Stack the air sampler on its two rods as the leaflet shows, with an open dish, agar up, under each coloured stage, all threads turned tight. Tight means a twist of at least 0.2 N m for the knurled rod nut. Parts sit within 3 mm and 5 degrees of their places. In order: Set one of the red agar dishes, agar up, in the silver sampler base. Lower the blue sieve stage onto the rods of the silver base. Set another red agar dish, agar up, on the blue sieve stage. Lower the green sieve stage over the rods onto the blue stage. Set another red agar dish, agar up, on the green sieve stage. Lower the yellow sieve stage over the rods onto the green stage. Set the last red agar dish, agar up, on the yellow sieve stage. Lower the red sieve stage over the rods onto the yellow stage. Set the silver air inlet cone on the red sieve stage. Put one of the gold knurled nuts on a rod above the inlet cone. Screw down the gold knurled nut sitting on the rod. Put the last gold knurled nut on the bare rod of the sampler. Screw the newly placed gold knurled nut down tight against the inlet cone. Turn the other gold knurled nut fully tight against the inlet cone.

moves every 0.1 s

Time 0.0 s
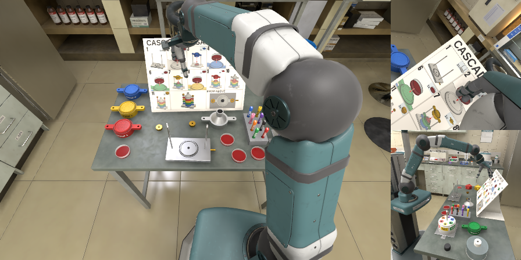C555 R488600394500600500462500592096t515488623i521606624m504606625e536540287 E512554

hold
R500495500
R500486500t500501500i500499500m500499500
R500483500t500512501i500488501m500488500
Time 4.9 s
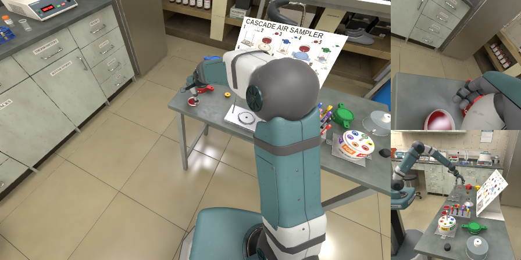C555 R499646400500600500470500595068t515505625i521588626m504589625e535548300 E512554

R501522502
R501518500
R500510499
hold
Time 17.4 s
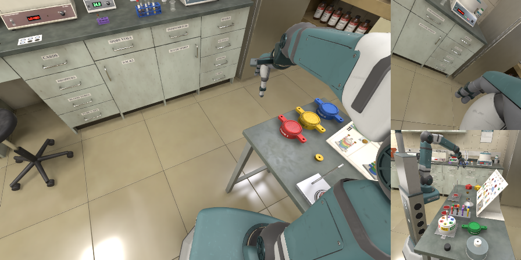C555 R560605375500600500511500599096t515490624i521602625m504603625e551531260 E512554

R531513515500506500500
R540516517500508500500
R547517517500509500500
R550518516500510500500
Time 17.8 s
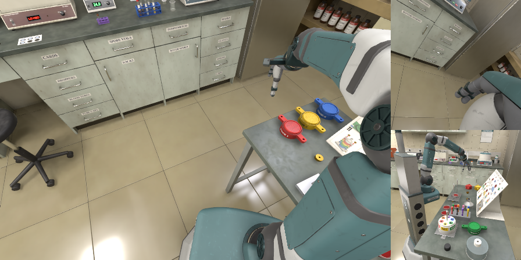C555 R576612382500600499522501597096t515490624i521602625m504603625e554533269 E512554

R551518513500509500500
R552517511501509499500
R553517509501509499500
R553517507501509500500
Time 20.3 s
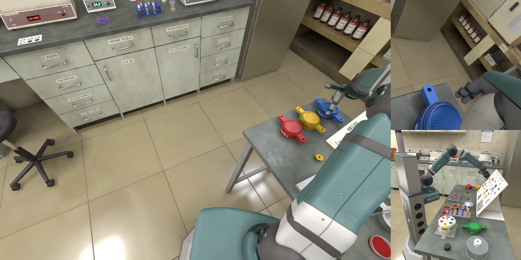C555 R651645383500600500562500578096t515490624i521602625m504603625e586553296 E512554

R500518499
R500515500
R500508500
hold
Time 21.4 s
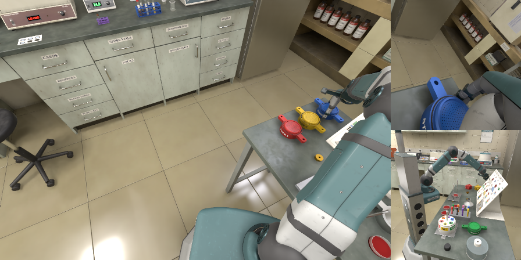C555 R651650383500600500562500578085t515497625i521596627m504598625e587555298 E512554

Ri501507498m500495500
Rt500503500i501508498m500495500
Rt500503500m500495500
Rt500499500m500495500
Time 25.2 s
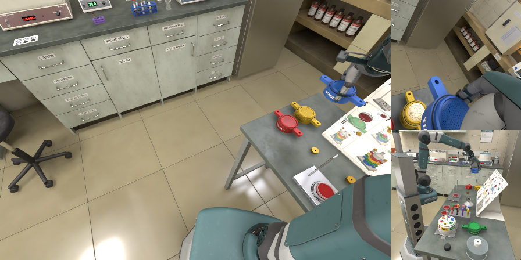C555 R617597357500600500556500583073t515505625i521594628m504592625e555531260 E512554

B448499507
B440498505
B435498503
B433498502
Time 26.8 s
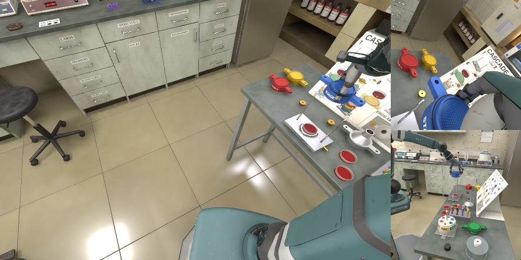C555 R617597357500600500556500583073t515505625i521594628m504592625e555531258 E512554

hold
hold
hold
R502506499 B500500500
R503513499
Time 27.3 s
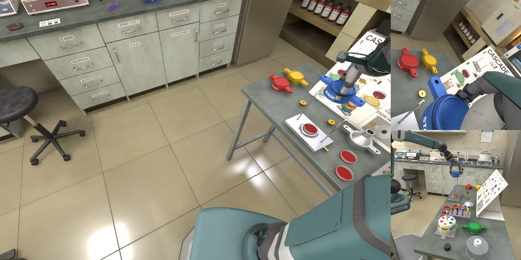C555 R617597357500600501556499583073t515505625i521594628m504592625e555531258 E512554

R505519499500501500500
R505521498
R504519498
R502514499
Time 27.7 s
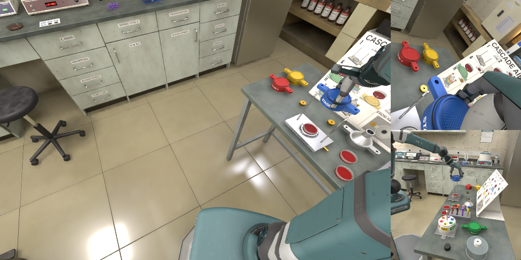C555 R619606356500600500557500582073t515505625i521594628m504592625e557531260 E512554

R501507500t500539494i499481501
hold
R500499499500500500500
hold
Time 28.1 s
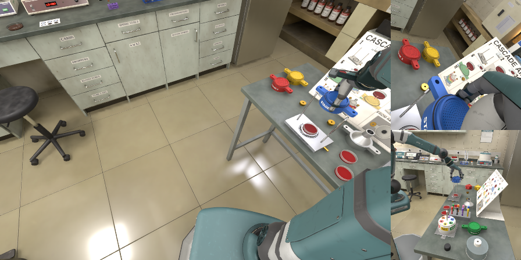C555 R619608356500600500557500582072t514505625i521593628m504592625e557532260 E512554

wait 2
R499500500
R499502499500502501500
R498504498501502502500
R499505498500502501500t503539494
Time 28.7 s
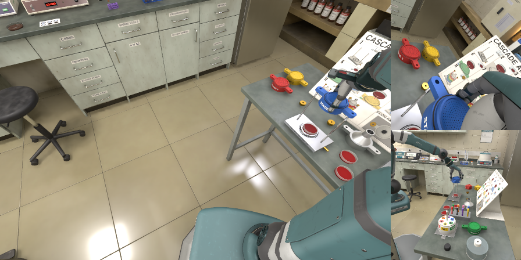C555 R619609356499600501559500581072t514505625i521593628m504592625e557532260 E512554

R499504499
R500505500500500500500
R500505500
R500505500
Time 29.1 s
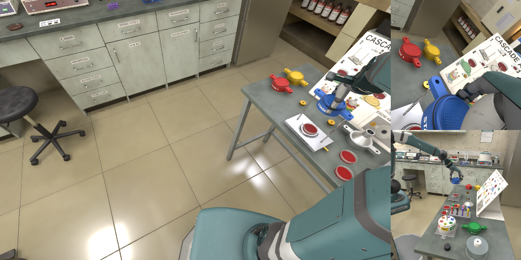C555 R619611355499600501559500581072t515505625i521593628m504592625e557532261 E512554

R500505500
hold
hold
hold
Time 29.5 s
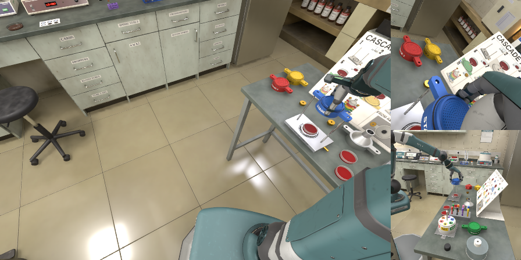C555 R619613355499600501559500581072t515505625i521593628m504592625e557532261 E512554

R500509499
R500519500
R500529500
R500533500
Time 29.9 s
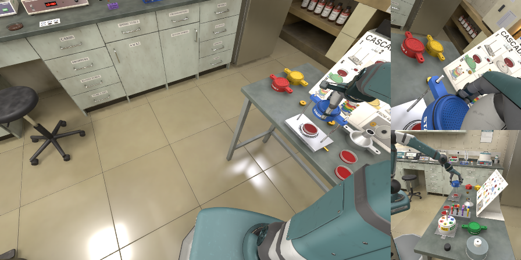C555 R619620355499600501559500581072t515505625i521593628m504592625e559532263 E512554

R500535499
R500535499
R500535500
R500533500
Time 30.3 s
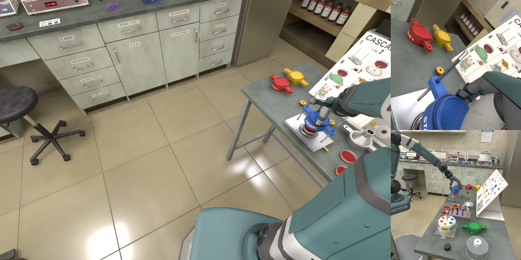C555 R619635355499600501559500581072t515505625i521593628m504592625e563534269 E512554

R500526500
R500519499
R500513499
R500509500
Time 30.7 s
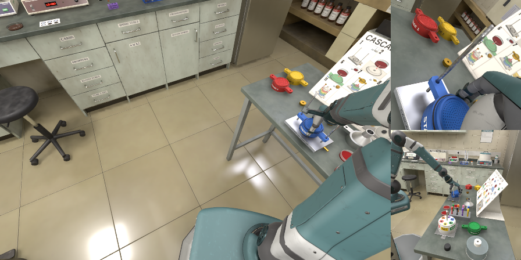C555 R619644355499600501559500581072t515505625i521593628m504592625e566536274 E512554

R500504500
hold
hold
R500500500t502529497i499486501m501486499
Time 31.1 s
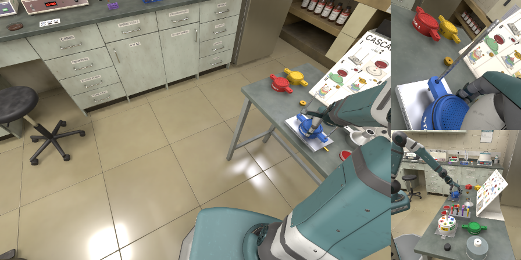C555 R619646355499600501559500581072t515505625i521593628m504592625e567536274 E512554

Rt500510500i500495501m500495500
Rt500499500i500501500m500501500
Rt499497500i500503499m500503500
Rt500496500i500503499m500504500
hold
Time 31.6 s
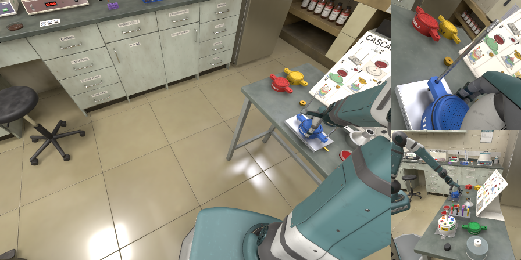C555 R619646355499600501559500581079t515501625i521596627m504595625e567536275 E512554

Rt500496500i500502500m500504500
Rt500495500i500502500m500504500
hold
Rt500497499i500501499
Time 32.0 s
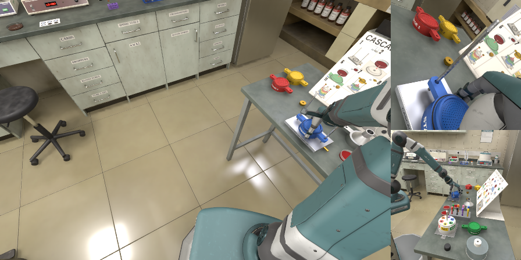C555 R619646355499600501559500581089t515495625i522599626m504600625e567536275 E512554

hold
Rt500498499
Ri500505498
Rt500499500i500506497
Ri500506497
R500498499i500506497
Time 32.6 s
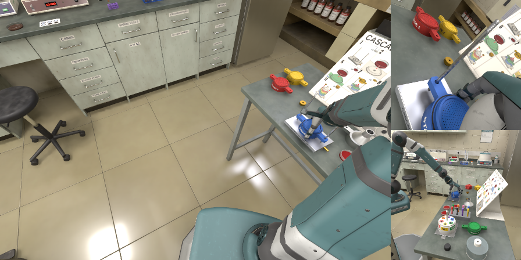C555 R619646355499600501559500581091t515493624i521599626m504600625e567536275 E512554

R500490499i500505496
R499479498i500502498
R496470494i500499500
R491466487t500506500i500492501m500494500
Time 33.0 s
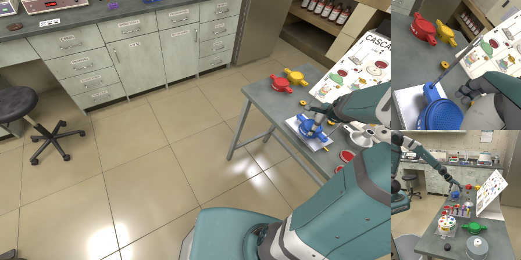C555 R618638354499600501559500581093t515493624i521602624m504600625e564534270 E512554

R485471478t500512500i500490501m500488500
R481481471t500504501i500497501m500499500
R480491466500501500500t501517501i500489501m500495500
R482498463500502500500t500503500i500497500m500496500
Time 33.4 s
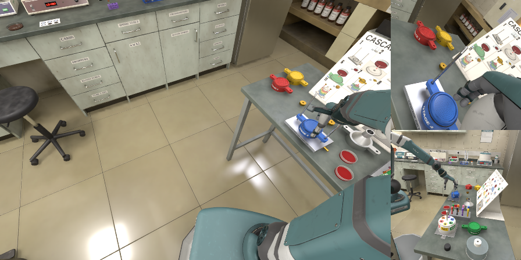C555 R611629343499600501559499580075t515503626i521593626m504594626e554531256 E512554

R490503461499504501500t500499499i500500499m500495500
R500507461499506501500t500496499i500501499
R513511464499509500500t500508500i500495500m500496500
R523513466499511500500t501524498i499485500m501492499
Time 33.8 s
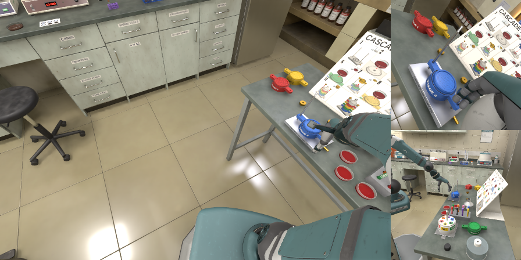C555 R610632328499600501566500575067t515506625i521589626m504588626e547531247 E512554

R532515467499512500500t500504500i500497500m500498500
R536516465499513499500t500491499i500504499m500503500
R534515465499513499500
R529513467499511499500i500504500
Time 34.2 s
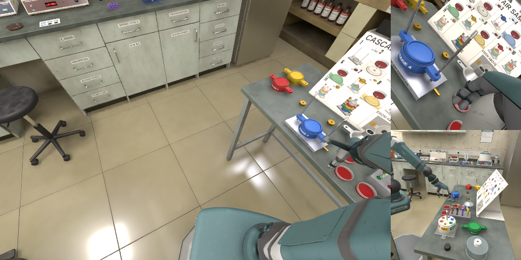C555 R622638314499600501578500562064t515508624i521587625m504587625e549531250 E512554

R525510476499509499500
R522507485499506499500
R520505496
R518503504
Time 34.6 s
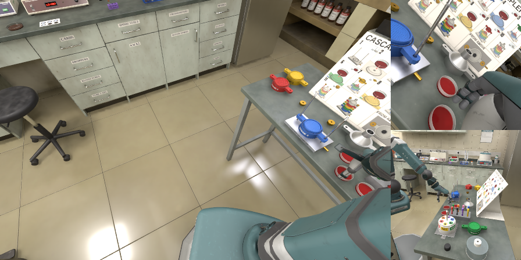C555 R631641308500600500584500555068t515505624i521588626m504588625e554531253 E512554

R514505506500501500500
R509508504
R504507502
hold
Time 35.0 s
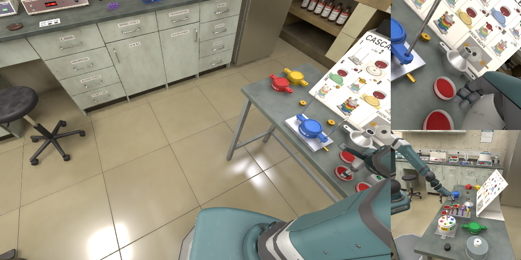C555 R635644310500600500584500554068t515505624i521588626m504588625e559531256 E512554

R500500500
hold
R500501500
R500508500
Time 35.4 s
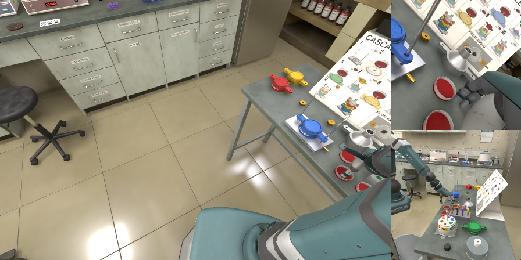C555 R635644310500600500584500554068t515505624i521588626m504588625e559531256 E512554

R500516499
R500519499
R500517500
R500510500
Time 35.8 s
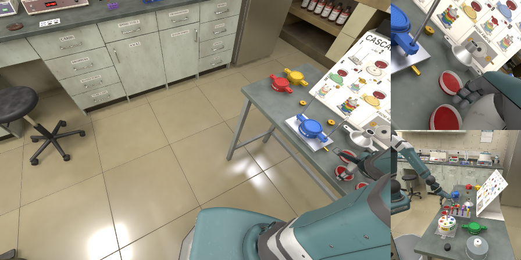C555 R635651310500600500584500554068t515505624i521588626m504588625e564532260 E512554

R500504500
hold
hold
Rt500507501i500496500m500495500
hold
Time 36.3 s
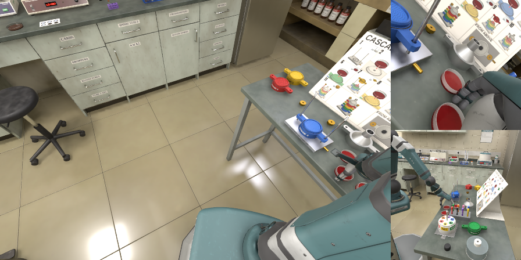C555 R635652310500600500584500554066t515506624i521587626m504587625e565533260 E512554

Rt500506500i500496500m500495500
Rt500504500i500496500m500495500
Rt500503500i500496500m500495500
Rt500503500i500495500m500495500
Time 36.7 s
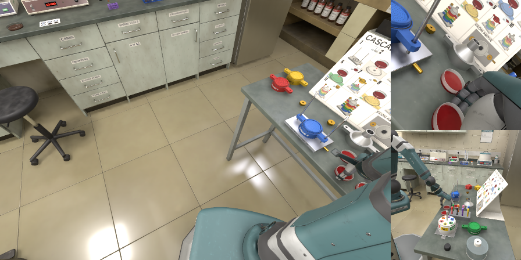C555 R635652310500600500584500554053t516513625i521582626m504580625e565533260 E512554

Rt500504500i500495500m500495500
Rt500499500i500495500m500499500
Rt500502500i500499500
Rt500507499i500498499m500499499
Rt500508499m500498499
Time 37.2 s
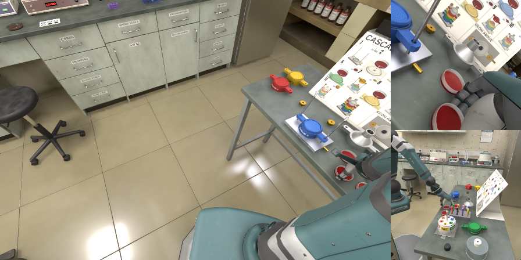C555 R635652310500600500584500554051t515513625i521579626m504578626e565533260 E512554

Rt500508499i500496499m500497499
Ri500495500m500496500
hold
hold
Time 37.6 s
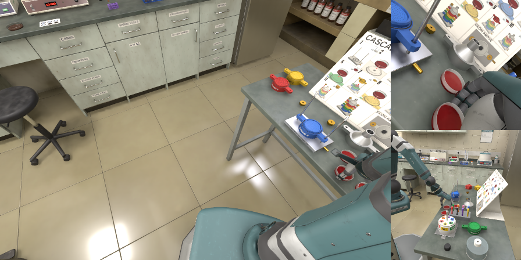C555 R635652310500600500584500554049t515514624i521579625m504578625e565533260 E512554

R500492500
R499485499
R494485496
R489490493
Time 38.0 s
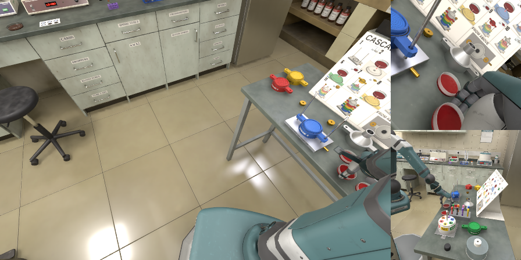C555 R635648310500600500584500554049t515514624i521579625m504578626e561532257 E512554

R486494496500499500500
R484495501500497500500
R482493512500494500500
R479490520500492501500
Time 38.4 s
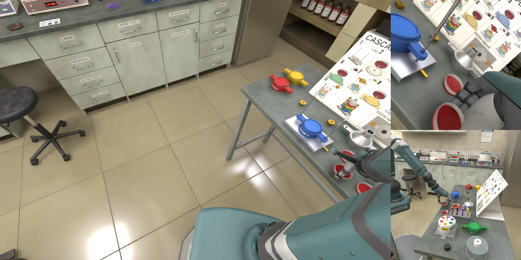C555 R628645310500600500582500558049t515514624i521579625m504578626e555531254 E512554

R474487529500489501500
R468485534500487500500
R465484534500486500500
R466484533500487500500
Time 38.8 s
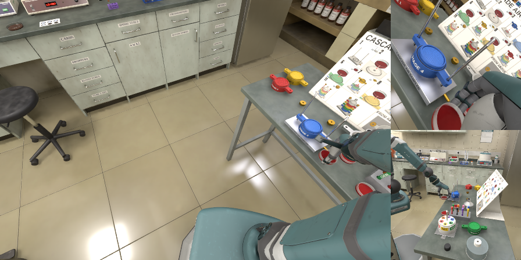C555 R617639322500600499570500571049t515514624i521579625m504578626e550531251 E512554

R473486535500488500500
R481488538500490501500
R494492541500493501500
R505495541501495500500
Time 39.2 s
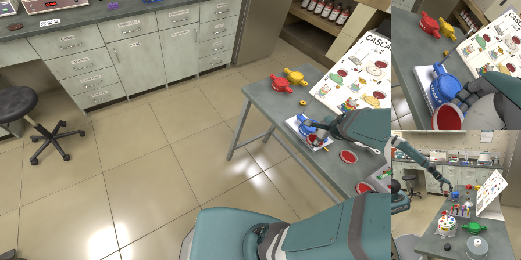C555 R610634336500600499560501580049t515514624i521579625m504578626e552531253 E512554

R515498541
R520500538
R518501531
R514502523
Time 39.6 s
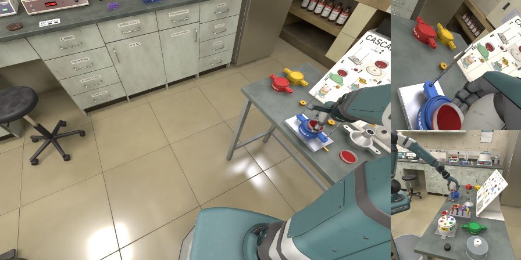C555 R617634351500600499558501582049t515514624i521579625m504578626e560533265 E512554

R509505514
R505509508
R502508503500500500500
hold
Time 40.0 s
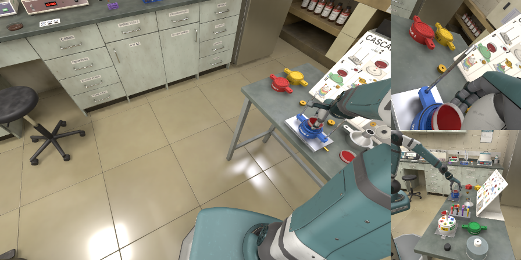C555 R619636356500600500558500582049t515514624i521579625m504578626e564534270 E512554

hold
hold
R500503500
R500507500
R500508500
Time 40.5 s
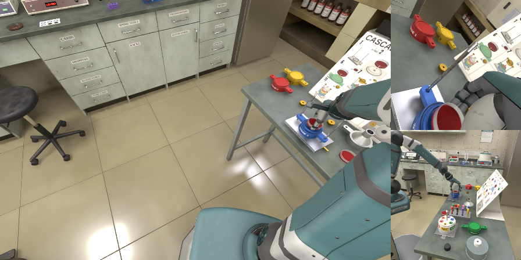C555 R619638356500600500558500582049t515514624i521579625m504578626e565534271 E512554

R500505500
R500503499
hold
hold
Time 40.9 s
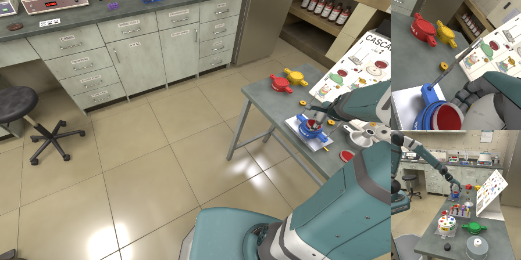C555 R619639356500600500558500582049t515514624i521579625m504578625e565535272 E512554

R500501500
Rt501505500i500497500m500498500
Rt500502500i500499500m500499500
Rt500499500i500501500m500501500
Rt500497500i500503500m500504500
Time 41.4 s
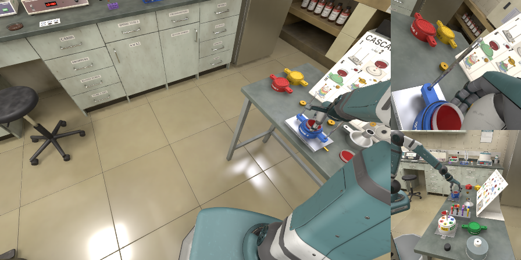C555 R619639356500600500558500582051t516513624i521580626m504578625e565535272 E512554

Rt500495500i500505500m500506500
Rt500493500i500506500m500510500
Rt500496500m500510500
Rm500504500
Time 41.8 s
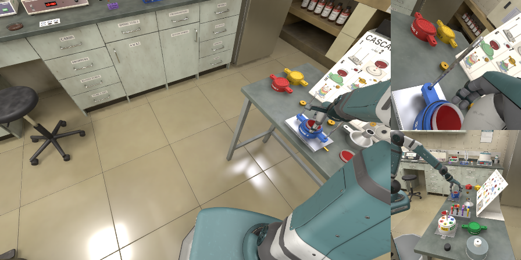C555 R619640356500600500558500582065t515507624i521586626m504588625e565535272 E512554

Rm500499500
Rm500498500
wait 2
R500489500
R500476500
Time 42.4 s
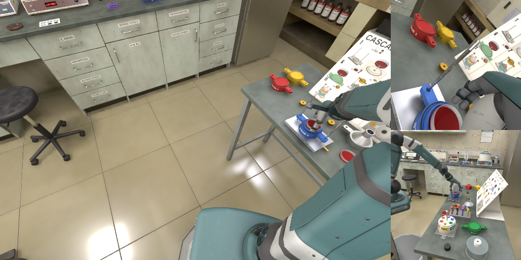C555 R619637356500600500558500582064t515507624i521586626m504587625e564534271 E512554

R502461499
R505453497500501500500t500494500i500507500m500506500
R510449495500503500500t500484499i500514500m500517500
R516449492500504500500
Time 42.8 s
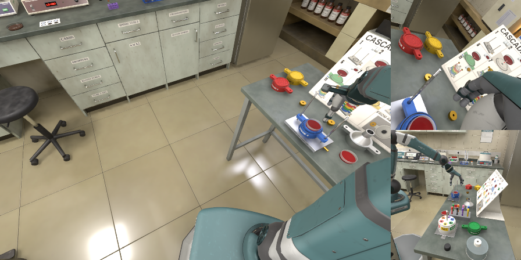C555 R622617354500600500560500580085t515497624i521597626m504598626e560532264 E512554

R526455486500506500500i500508500
R534463480500509500500i500505500
R541475474500511500500
R545485470499511500500
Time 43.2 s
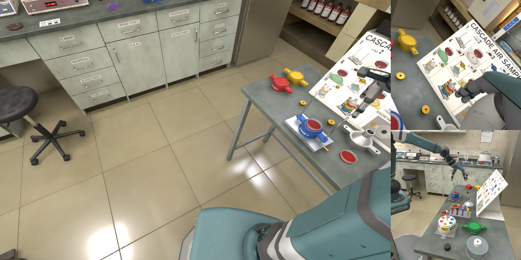C555 R636604346500600500570500572096t515491624i521602625m504603625e559532260 E512554

R546495466499512500500
R545502464500512500500
R543505461500512499500
R542507459500512499500
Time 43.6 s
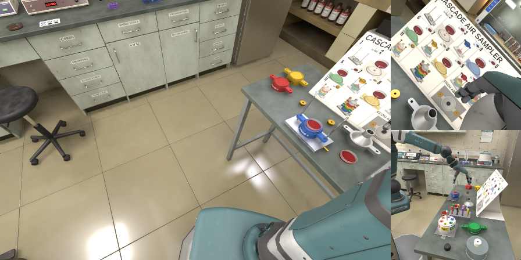C555 R654604331500600500581500559096t515491624i521602625m504603625e563532260 E512554

R540507457500512500500
R539507455500512500500
R536507454500512499500
R534507452500511499500
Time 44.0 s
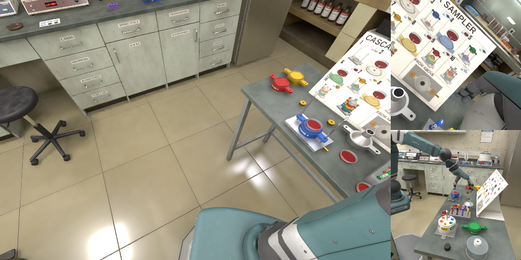C555 R669607314500600500590500544096t515491624i521602625m504603625e567533260 E512554

R532507450499511500500
R530506450499511500500
R528506448500512500500
R526506447500512499500
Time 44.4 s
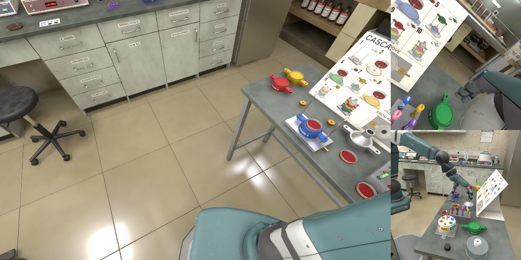C555 R680609294499600500596501528096t515491624i521602625m504603625e572534258 E512554

R523506446500511499500
R521507446499511499500
R518507444499511500500
R516506444500511500500
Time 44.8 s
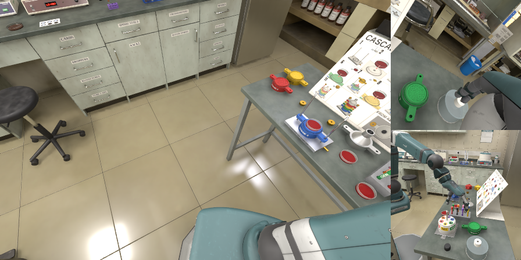C555 R688612272500600500599500513096t515491624i521602625m504603625e576535255 E512554

R513506443500511500500
R512506443500511500500
R509506442500511499500
R507505442500511499500
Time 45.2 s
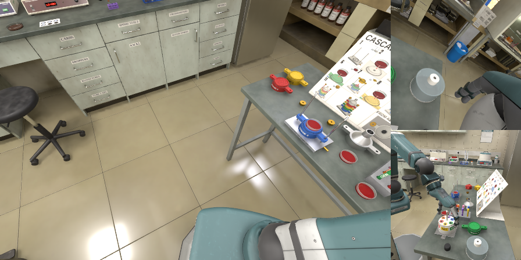C555 R693615250500600500600500496096t515491624i521602625m504603625e579536250 E512554

R504506442499511500500
R502506442499511500500
R500506442500511500500
R498505443500511500500
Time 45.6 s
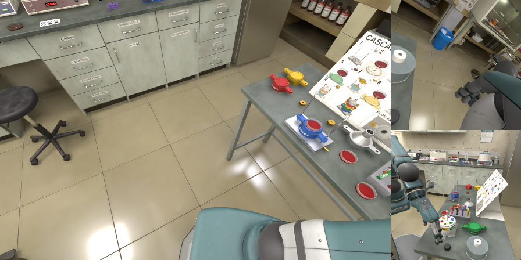C555 R694617227500600501598500480096t515491624i521602625m504603625e582537245 E512554

R496505448499509500500
R494506455499508500500
R494510464499507500500
R496515472500505500500
